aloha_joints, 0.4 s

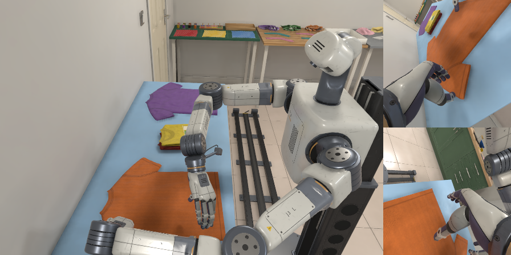R joints 85 5 -93 88 103 -51 -52, 434 186 86, 22 13 -97, -57 82 -1, 96, tips 15 -12 123, 21 106 124, 4 106 125, -13 107 122, -28 104 102. L joints 70 39 -60 48 105 -84 -98, 665 310 56, 21 -3 -98, 14 99 0, 40, tips 15 -19 124, 21 -74 125, 4 -75 125, -12 -75 122, -27 -77 109. Torso joints 607. Base. Camera 426 797 816, 5 -83 -55, -100 -6 1
[1.228, 0.678, -1.043, 0.843, 1.828, -1.471, -1.711, 0.42, 0.015, -0.019, 0.124, 0.021, -0.074, 0.125, 0.004, -0.075, 0.125, -0.012, -0.075, 0.122, -0.027, -0.077, 0.109, 1.492, 0.084, -1.619, 1.544, 1.797, -0.898, -0.914, 1.00, 0.015, -0.012, 0.123, 0.021, 0.106, 0.124, 0.004, 0.106, 0.125, -0.013, 0.107, 0.122, -0.028, 0.104, 0.102, 0.607, 0.000, 0.000, 0.000]

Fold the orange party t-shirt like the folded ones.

[1.226, 0.677, -1.043, 0.841, 1.828, -1.469, -1.713, 0.42, 0.015, -0.018, 0.124, 0.021, -0.074, 0.126, 0.003, -0.074, 0.125, -0.012, -0.075, 0.122, -0.027, -0.077, 0.109, 1.495, -0.023, -1.624, 1.498, 1.909, -0.993, -0.803, 1.00, 0.015, -0.012, 0.123, 0.021, 0.106, 0.124, 0.004, 0.106, 0.125, -0.013, 0.107, 0.122, -0.028, 0.104, 0.102, 0.608, 0.000, 0.000, 0.000]
